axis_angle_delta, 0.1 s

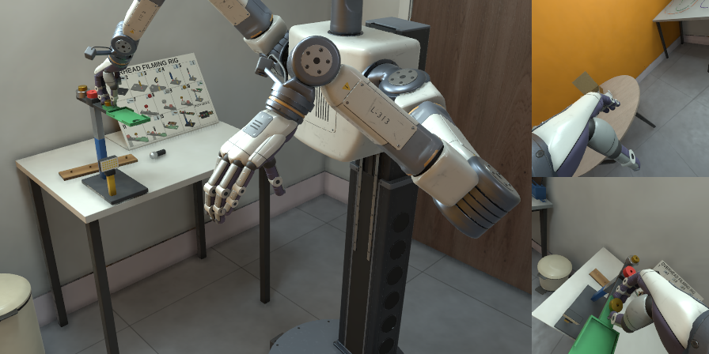R 432 -591 306, 0 -1 -100, 23 -97 1, 22, tips 15 25 125, 24 63 126, 6 62 125, -10 40 66, -22 39 59. L 520 347 433, 0 0 -100, -100 0 0, 96, tips 15 12 123, 21 -106 124, 4 -106 125, -13 -107 122, -28 -104 102. Base. Camera 896 992 841, -48 -76 -45, -84 54 0

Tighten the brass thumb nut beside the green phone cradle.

right position: -0.1 0.1 0.0; rotation: 0.00 0.00 -1.00 16.5; gripper: 2.1; thumb: 0.0 0.0 0.0; index: 0.0 0.1 0.0; middle: 0.0 -0.4 0.0; ring: 0.0 0.0 0.0; little: 0.0 0.0 -0.1
left position: 0.0 0.0 0.0
base: 0.0 0.0 0.0
